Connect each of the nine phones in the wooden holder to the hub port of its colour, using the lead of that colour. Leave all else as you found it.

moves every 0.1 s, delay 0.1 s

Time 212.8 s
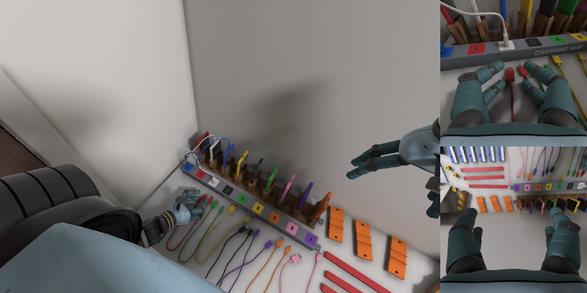C551 R579587298500600500418500557112t519434631i519566631m481566631r481434631e612547231 L481687338567537565570500428030t519523631i519477631m481477631r481523631e428613250

L503500506
L502501504
L501501502
hold
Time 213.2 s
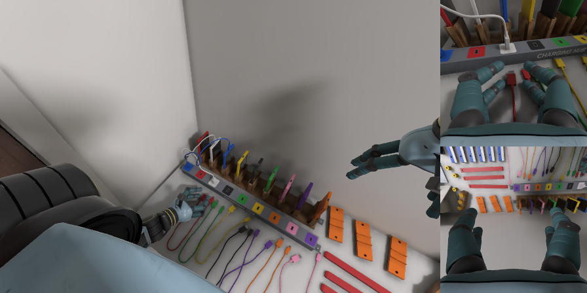C551 R579587298500600500418500557112t519434631i519566631m481566631r481434631e612547231 L482687340567537565570500428030t519523631i519477631m481477631r481524631e429614252

hold
L501500503t500495500i500505500m500505500r500494500
L501499505t500490500r500490500
Lt500495500i500505500r500494500
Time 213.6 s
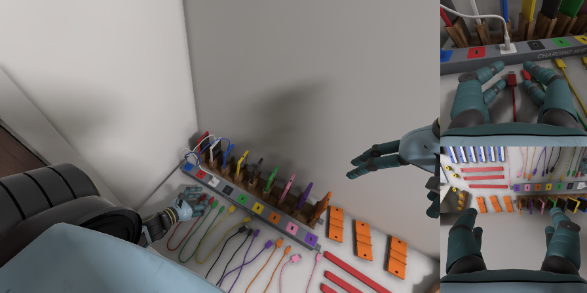C551 R579587298500600500418500558112t519434631i519566631m481566631r481434631e612547231 L482687341567537565570500428023t519519631i519480631m481480631r481521632e428614252

L500499502t500495500i500505500m500505500r500494500
Lt500497500i500505500m500505500r500495500
hold
Lt500495499i500508498m500507498r500491497
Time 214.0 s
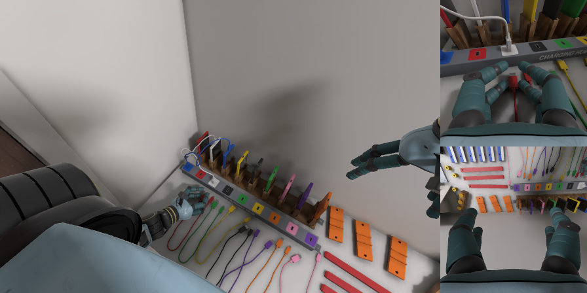C551 R579587298500600500418500557112t519434631i519566631m481566631r481434631e612547231 L482687341566537565570500428012t519514631i519485631m481484631r481515632e428614252

Lt500509500i500497500m500507500r500493499
Lt500513500i500495500m500513495r500487495
Lt500514501r500488496
Lt500509500r500488495
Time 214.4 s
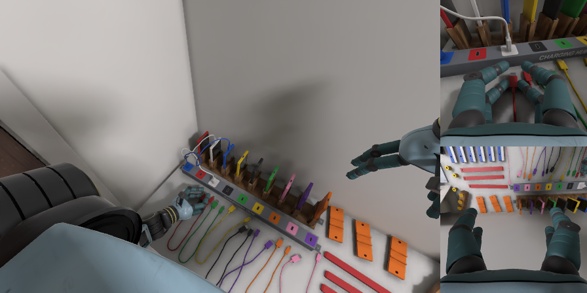C551 R579587298500600500418500558112t519434631i519566631m481566631r481434631e612547231 L482687341566537565570500428024t519524631i519483631m481486631r481514632e428614252

hold
hold
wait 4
L499500500
L497500501 B500498500
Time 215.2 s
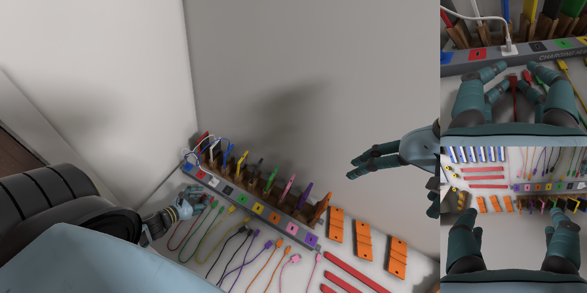C551 R579587298500600500418500557112t519434631i519566631m481566631r481434631e612547231 L482687341566537565570500428030t519528631i519482631m481486631r481514632e429614252

L495499502 B500495500
L493499503 B500493500
L492499504 B500491500
L490499506 B500489500
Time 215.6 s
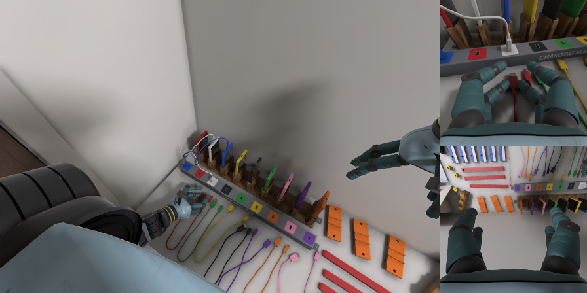C551 R579587298500600500418500557112t519434631i519566631m481566631r481434631e612547231 L480687342567537565570500428030t519528631i519482631m481486631r481514632e428614253

L488500507 B501487500
L486500508 B501486500
L485500509 B500485500
L485499509 B500485500
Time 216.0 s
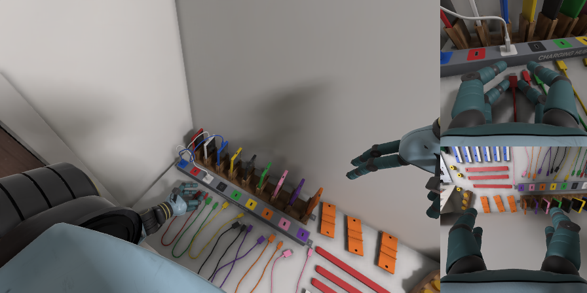C551 R579587298500600500418500557112t519434631i519566631m481566631r481434631e612547231 L476687346567537565570500428030t519528631i519482631m481486631r481514632e426614256

L484499509e492498511 B501485500
L484499510 B501485500
L485500510 B500486500
L486500509 B500487500
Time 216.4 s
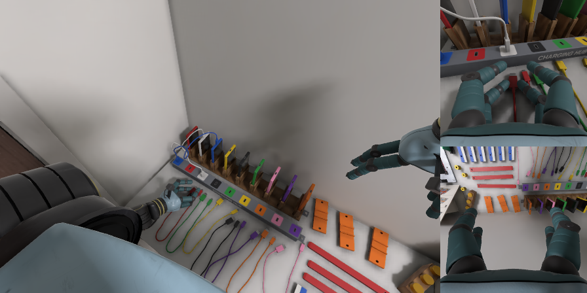C551 R579587298500600500418500557112t519434631i519566631m481566631r481434631e612547231 L470687349567537565570500428030t519528631i519482631m481485631r481514632e423613260

L487499507 B500488500
L488499506 B500489500
L490499505 B500491500
L493500504 B500494500
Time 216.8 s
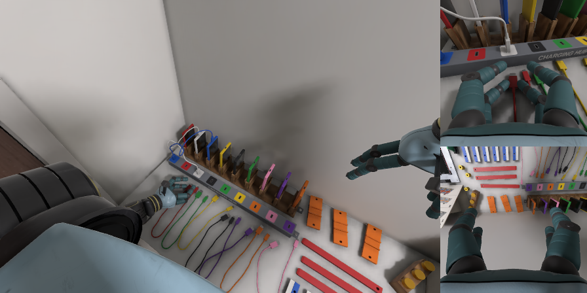C551 R579587298500600500418500557112t519434631i519566631m481566631r481434631e612547231 L466687352567537565570500428030t519528631i519482631m481485631r481514632e422613262

L495500503 B500496500
hold
hold
hold
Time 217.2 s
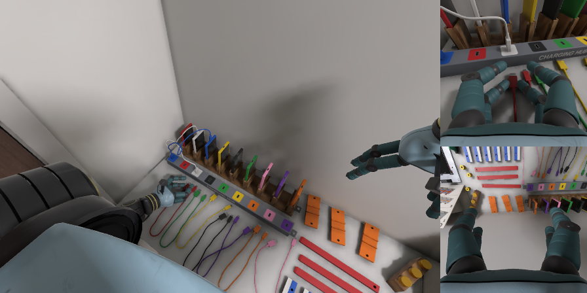C551 R579587298500600500418500557112t519434631i519566631m481566631r481434631e612547231 L465687353566537565570500428030t519528631i519482631m481485631r481514632e422613263

hold
hold
hold
L496495493497503503500
L491492487493507506500
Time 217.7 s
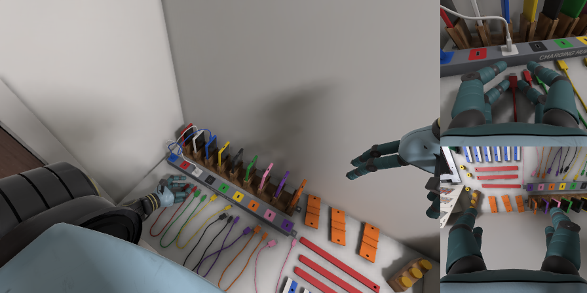C551 R579587298500600500418500557112t519434631i519566631m481566631r481434631e612547231 L465687353566537565570500428030t519528631i519482631m481485631r481514632e421613262

L488488483490512509500
L488487484488517511500
L490488489488522513500
L493490496488526514500
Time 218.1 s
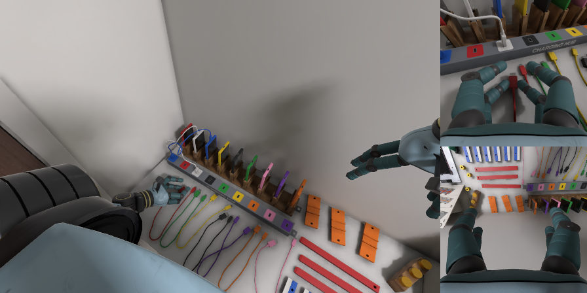C551 R579587298500600500418500557112t519434631i519566631m481566631r481434631e612547231 L461683348570552549558498419030t519528631i519482631m481485631r481514632e405601269

L494492501489528514500
L496492504490529515500e487465564
L496493506492530515500e498471560
L496493507493530516500
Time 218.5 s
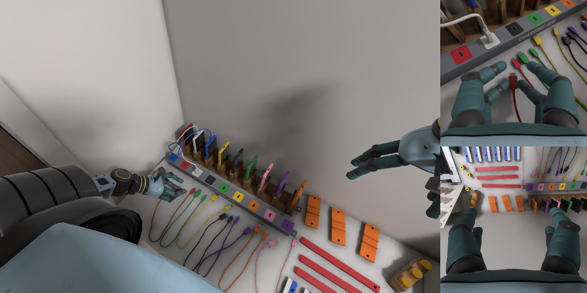C551 R579587298500600500418500557112t519434631i519566631m481566631r481434631e612547231 L460681347571568517528495404030t519528631i519482631m481485631r481514632e399589289

L495493507495530517500
L496492507497529517500
L497493508498529518500
L499493509500528519500
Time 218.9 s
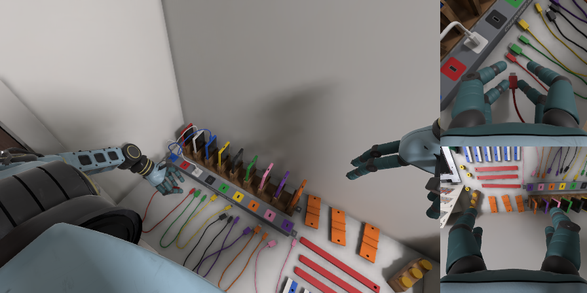C551 R579587298500600500418500557112t519434631i519566631m481566631r481434631e612547230 L458680348557582489494491401030t519528631i519482631m481485631r481514632e403584303

L500493510502527520500
L502492510505525522500
L503492512507523523500
L505492514510520525500
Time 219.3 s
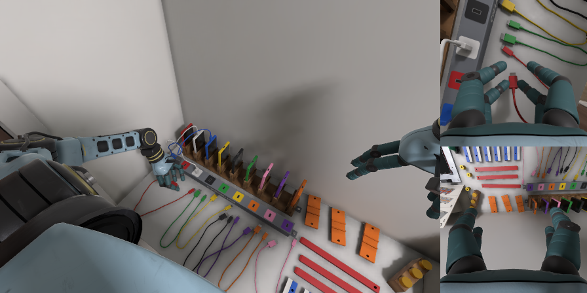C551 R579587298500600500418500557112t519434631i519566631m481566631r481434631e612547230 L458678352529593477464489407030t519528631i519482631m481485631r481514632e409584310

L508492517513515526500
L512492520516510527500
L515493523519506527500
L517495526520504526500
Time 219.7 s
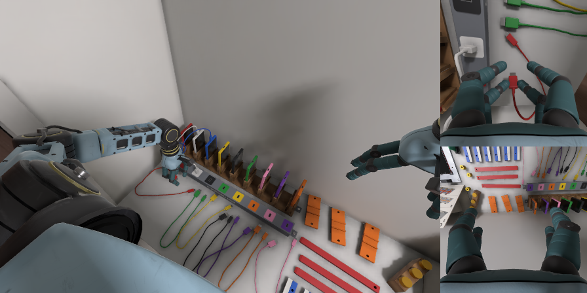C551 R579587298500600500418500557112t519434631i519566631m481566631r481434631e612547230 L459676359495599490452489413030t519528631i519482631m481485631r481514632e416587315

L518498527518504523500
L518502526515504519500
L516505521510505513500
L513506516506504508500
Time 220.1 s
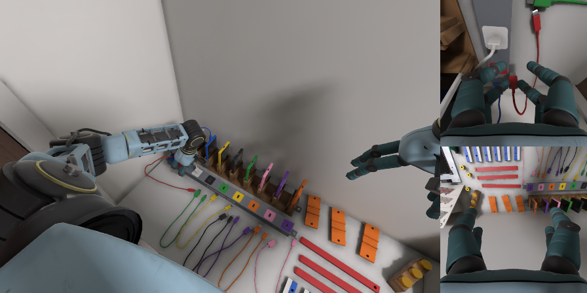C551 R579587298500600500418500557112t519434631i519566631m481566631r481434631e612547230 L464676369468594511450494414030t519528631i519482631m481485631r481514632e428593318

L508505508503503503500
L504502503
L501501499501501500500
hold
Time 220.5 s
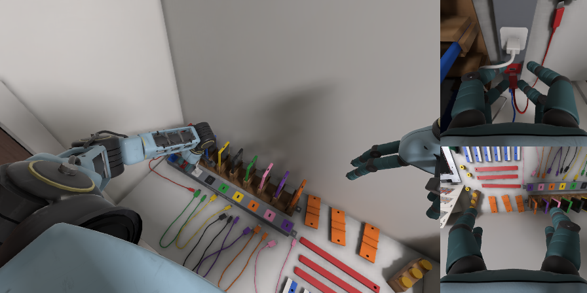C551 R579587298500600500418500557112t519434631i519566631m481566631r481434631e612547230 L467677373465592516447495415030t519528631i519482631m481485631r481514632e432595319

hold
L501499499
hold
L501499499
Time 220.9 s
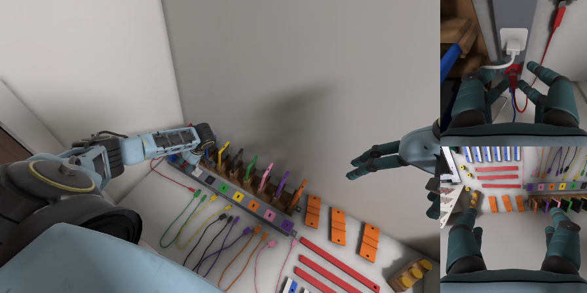C551 R579587298500600500418500557112t519434631i519566631m481566631r481434631e612547230 L467677373465592517447495415030t519528631i519482631m481485631r481514632e432595319

L501499499
hold
hold
hold
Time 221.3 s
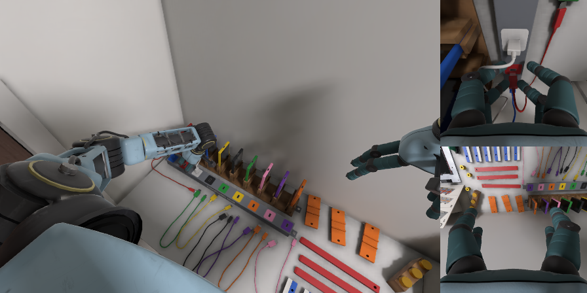C551 R579587298500600500418500557112t519434631i519566631m481566631r481434631e612547230 L467677373465592516447495415030t519528631i519482631m481485631r481514632e432595319

hold
hold
hold
hold
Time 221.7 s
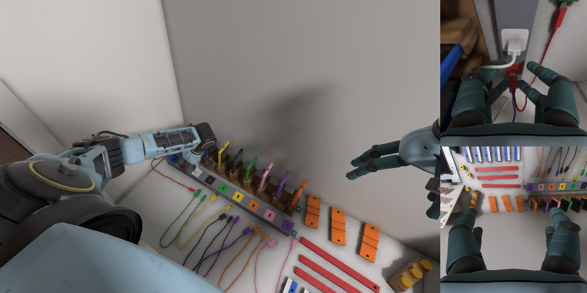C551 R579587298500600500418500557112t519434631i519566631m481566631r481434631e612547230 L467677373465592516447495415030t519528631i519482631m481485631r481514632e432595319

hold
hold
hold
hold
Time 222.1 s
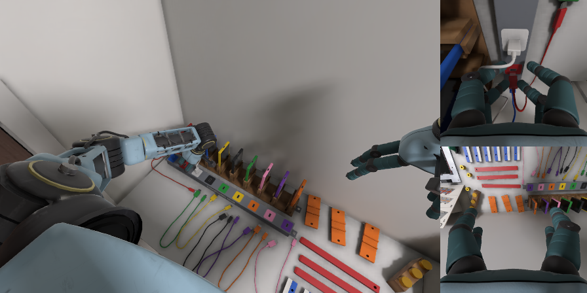C551 R579587298500600500418500557112t519434631i519566631m481566631r481434631e612547230 L467677373465592516447495415030t519528631i519482631m481485631r481514632e432595319

L502501497501500500500
L503503495502501501500
L502504496
L500504498
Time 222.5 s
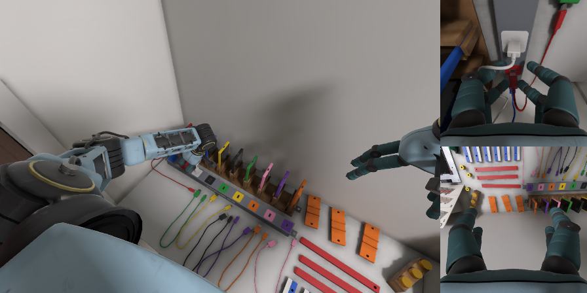C551 R579587298500600500418500557112t519434631i519566631m481566631r481434631e612547230 L468678372464592518446496416030t519528631i519482631m481485631r481514632e433595318

L499502500
hold
hold
hold
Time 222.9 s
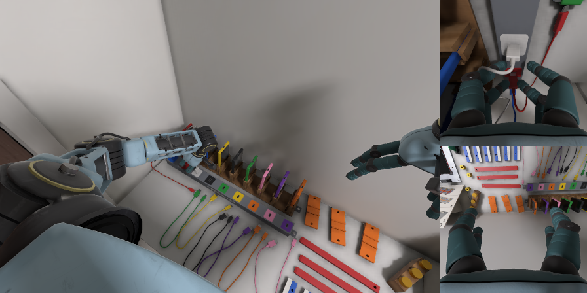C551 R579587298500600500418500557112t519434631i519566631m481566631r481434631e612547230 L468679372464592518446496416030t519528631i519482631m481485631r481514632e433596318

hold
hold
L499499499
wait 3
L499501499
L498502499
L498503499
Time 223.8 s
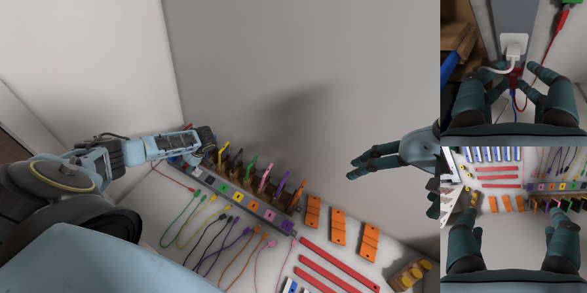C551 R579587298500600500418500557112t519434631i519566631m481566631r481434631e612547230 L467679372464592518446496416030t519528631i519482631m481485631r481514632e433596318

L498503500
L498503500499500498500
L499503499499500495500
L499503499498500494500
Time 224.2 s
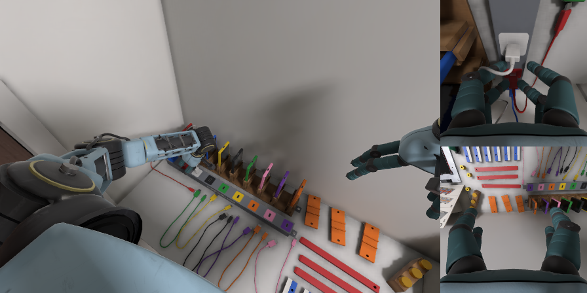C551 R579587298500600500418500557112t519434631i519566631m481566631r481434631e612547231 L467680373466592518446496416030t519528631i519482631m481486631r481514631e432596318

L499504499498500495500
hold
L499503499499500498500
Li500498501
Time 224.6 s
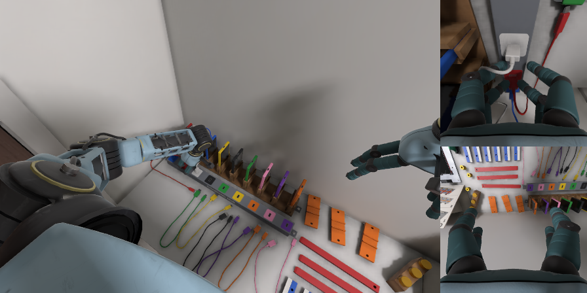C551 R579587298500600500418500557112t519434631i519566631m481566631r481434631e612547231 L467681373471594516446498416029t519528631i519483631m481486631r481514631e431595318

hold
Li500497502
L499503499499500499500i500496502
L498505499496500493500
L497508499492500487500
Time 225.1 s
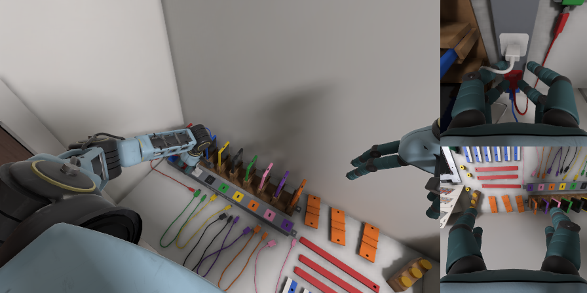C551 R579587298500600500418500557112t519434631i519566631m481566631r481434631e612547231 L467681373473595515446498416029t519528631i519482631m481486631r481514631e430595318

L496509500491500484500
L496510500491500485500
L497509500494500490500i500499500
Li500498500
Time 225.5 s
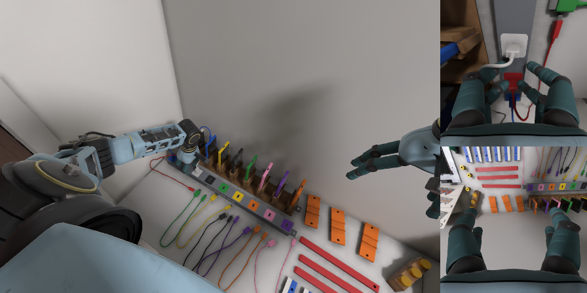C551 R579587298500600500418500558112t519434631i519566631m481566631r481434631e612547231 L466682373490599506446500416029t519528631i519483631m481486630r481513631e427594318

L499503499
L500499498i500496500
hold
L500499498i500499500
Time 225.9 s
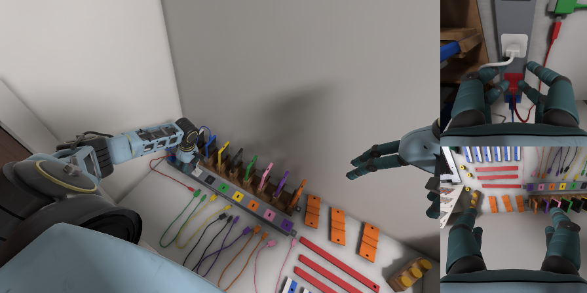C551 R579587298500600500418500557112t519434631i519566631m481566631r481434631e612547231 L467681373491599505446499416031t519528631i519480631m481486630r481514631e426593317

hold
hold
hold
Li500501500m500495500r500507500
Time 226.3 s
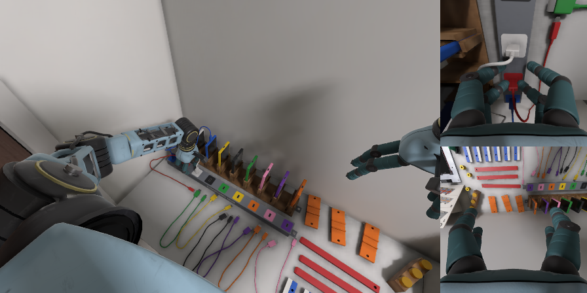C551 R579587298500600500418500557112t519434631i519566631m481566631r481434631e612547230 L467681372491599505446499416031t519528631i519481631m481485631r481514631e426593317

Lm500493499r500506499
hold
Lm500494499r500505499
Lm500499500r500502500
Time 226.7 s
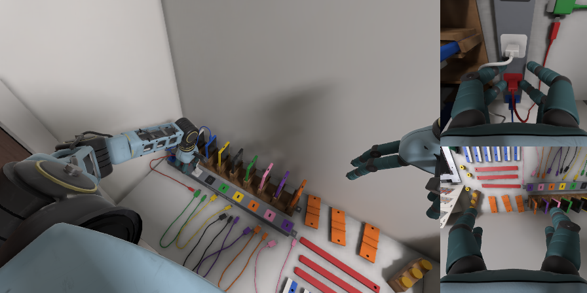C551 R579587298500600500418500557112t519434631i519566631m481566631r481434631e612547230 L467681372491600505446499416030t519528631i519482631m481479630r481519630e426593317

Lm500501501
Lr500499501
hold
hold
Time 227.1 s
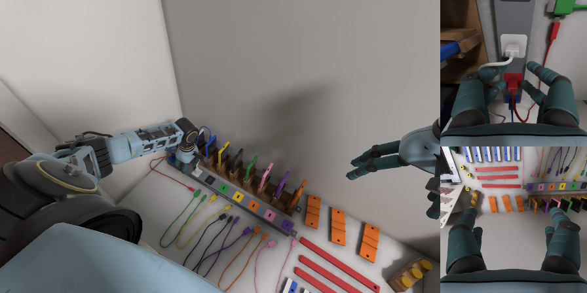C551 R579587298500600500418500557112t519434631i519566631m481566631r481434631e612547230 L467681372491600505446499416030t519528631i519482631m481480631r481520631e426593317

hold
L500491498500500499500t500495500i500499500m500501500
L499482496
L497470491499500498500t500495500
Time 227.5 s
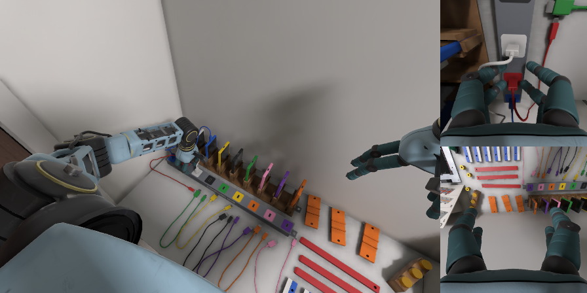C551 R579587298500600500418500557112t519434631i519566631m481566631r481434631e612547230 L467679372492600505446500416027t519525631i519481631m481480631r481520631e424592317

L496465484498500497500t500495500
L492469472495500493500t500499500r500499500e467472496
L489477461491499489500t500496499i500508498m500507498r500491498
L489488456487499485500t500498500i500500501m500500501r500499500
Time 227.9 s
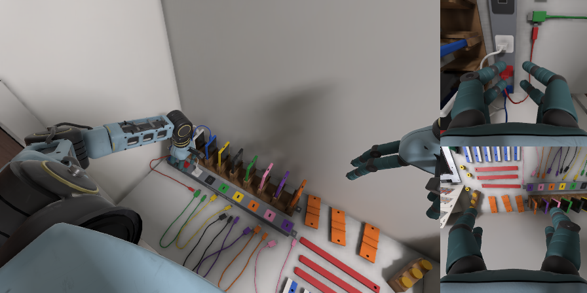C551 R579587298500600500418500557112t519434631i519566631m481566631r481434631e612547230 L464668364499600500446500416023t519521631i519482630m481481630r481518631e413583315

L491496457484498481500t500495499i500506499m500506499r500494498
L495502465482498478500t500499501i500496501m500497501r500504501
L498505474482498476500
L501507482484496475500i500496501
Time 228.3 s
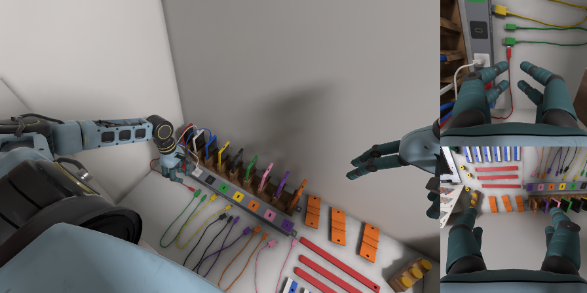C551 R579587298500600500418500557112t519434631i519566631m481566631r481434631e612547231 L463668351524595480447496415019t519518631i519483631m481483631r481517631e406576312

L502508487486494475500
L504509492488490476500
L505510495489487477500
L506511499491484479500
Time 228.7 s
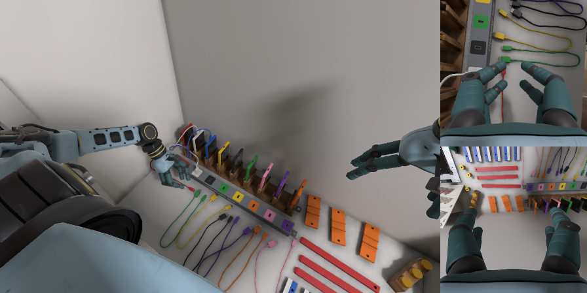C551 R579587298500600500418500557112t519434631i519566631m481566631r481434631e612547230 L465671347553580470455496411022t519519631i519481631m481481631r481519631e406582309

L506513501494481480500
L506514503496479481500
L507515504497479481500
L506516504498481483500
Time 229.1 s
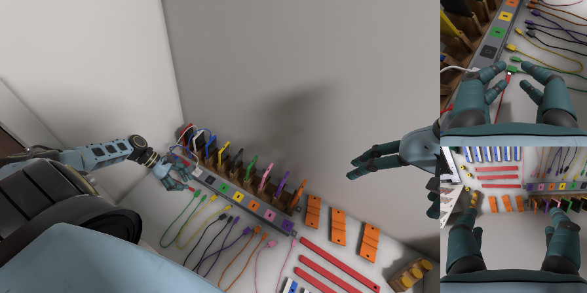C551 R579587298500600500418500557112t519434631i519566631m481566631r481434631e612547230 L467676349576562481477498403022t519519631i519481631m481481631r481519631e409592303

L505516503500484486500
L504515502500488490500
L504512502501491493500
L503507501
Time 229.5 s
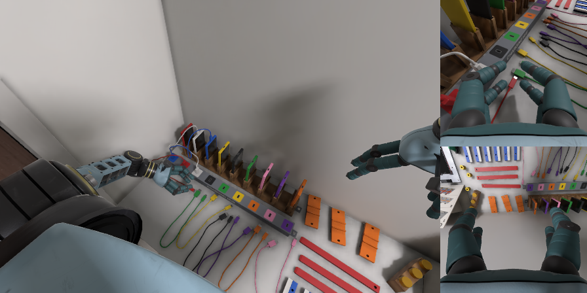C551 R579587298500600500418500557112t519434631i519566631m481566631r481434631e612547230 L469681351587549494493500400022t519519631i519481631m481481631r481519631e415601299

hold
L500501499500499500500
hold
hold
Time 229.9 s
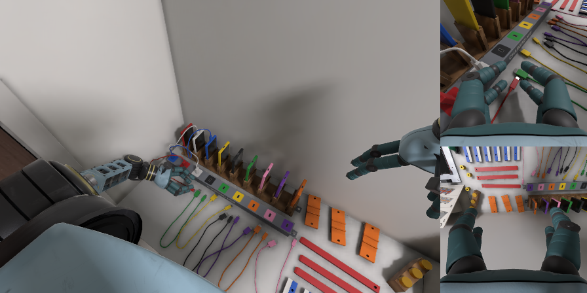C551 R579587298500600500418500557112t519434631i519566631m481566631r481434631e612547230 L469682351587548496495500400022t519519631i519481631m481481631r481519631e416602299

L502500498501501500500i500501500m500501500r500499500
L503502498501503500500
L504505498502504499500
L505507499502505499500
L504509499502504500500
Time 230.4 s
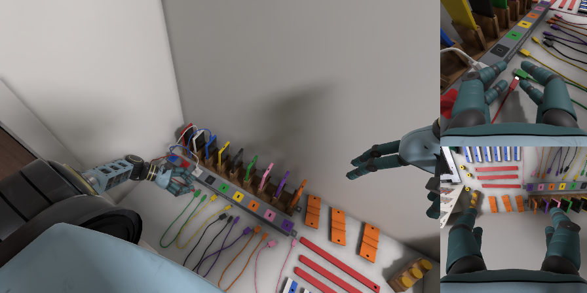C551 R579587298500600500418500557112t519434631i519566631m481566631r481434631e612547231 L470683351588548494492501400021t519519631i519482631m481482631r481518631e419603300

L502509499
L501507498501501500500
L500505498
hold
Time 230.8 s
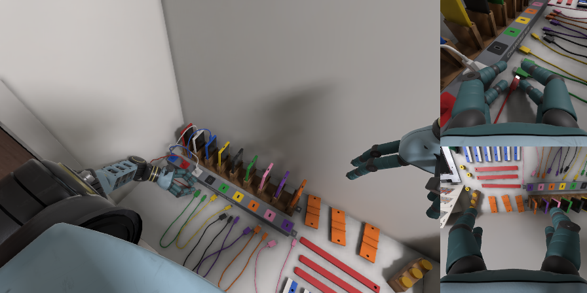C551 R579587298500600500418500557112t519434631i519566631m481566631r481434631e612547230 L471686351588548492489503401021t519519631i519482631m481482631r481518631e424605302

hold
hold
Lr500501500
hold
Lt500494500i500505500m500504500r500495500
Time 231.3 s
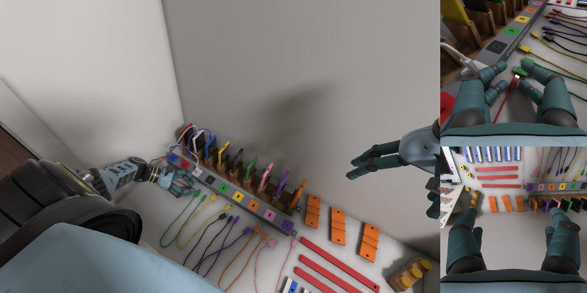C551 R579587298500600500418500557112t519434631i519566631m481566631r481434631e612547231 L471687351588547492489503401021t519519631i519482631m481482631r481518631e424605303

L500500499r500496500
Lt500494500i500505500m500505500
L500500500t500496500i500504500m500505500r500495500
Lt500497499i500503499m500503499r500496499
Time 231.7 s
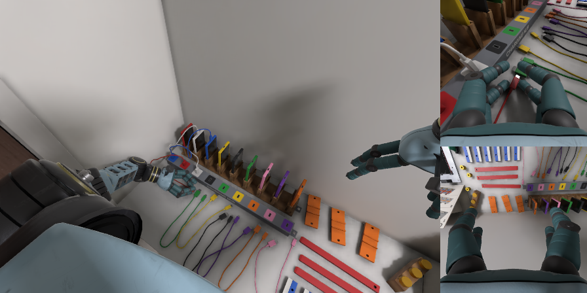C551 R579587298500600500418500557112t519434631i519566631m481566631r481434631e612547231 L471687351588548492489503401009t519512631i519487631m481486631r481516631e425605303

Lt500493497i500510496m500509496r500488496
Lt500500499i500501500m500502500r500494499
Lt500501501r500494500
Lr500494500
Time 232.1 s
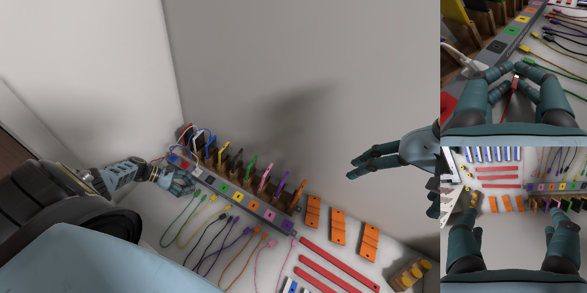C551 R579587298500600500418500557112t519434631i519566631m481566631r481434631e612547231 L471687351588548492489503401003t519510630i519491630m481488631r481515632e425605303

Lt500513501i500492500m500513495r500487495
Li500493500
Li500493500
Li500492501m500511495r500489496
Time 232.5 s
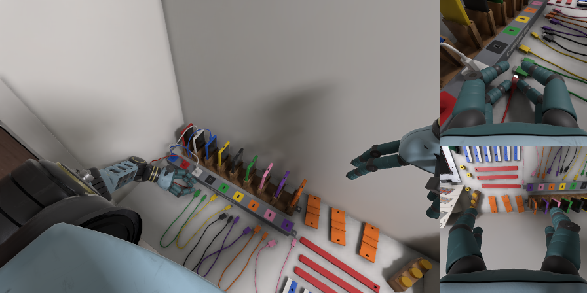C551 R579587298500600500418500558112t519434631i519566631m481566631r481434631e612547231 L471687351588548492489503401021t519522631i519484631m481489631r481513631e425605303

hold
hold
Lr499489496
Lr499489496
